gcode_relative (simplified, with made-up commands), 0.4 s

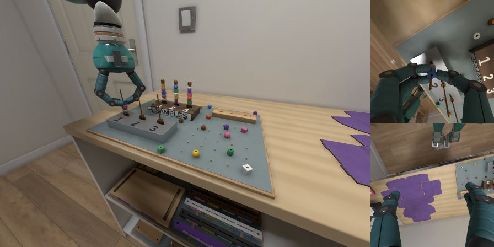R 371 -172 388, 0 0 -100, 0 100 0, 126, tips 0 -75 146, 12 74 147, -12 74 147. L 358 382 69, -4 1 -100, 93 -36 -4, 7, tips 0 14 129, 12 -11 131, -12 -9 131. Base. Head 34 29. Camera 178 51 192, 73 49 -48, 56 -83 0

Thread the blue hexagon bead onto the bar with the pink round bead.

T2 G91 G1 X0.0 Y0.0 Z0.0 A0.0 B0.0 C0.0 S14.8
T2 M100 (thumb) 0.0 4.3 0.2
T2 M100 (index) 0.0 -4.3 0.3
T2 M100 (middle) 0.0 -5.6 0.2
